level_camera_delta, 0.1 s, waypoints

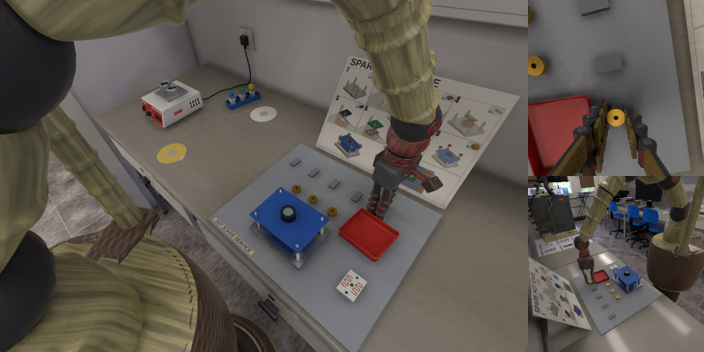R 247 581 401, 0 100 0, 82 0 57, 23. Base. Camera 615, -8 73 68, 99 10 0

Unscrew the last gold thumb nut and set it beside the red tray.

R500501501500499500525 B500500500
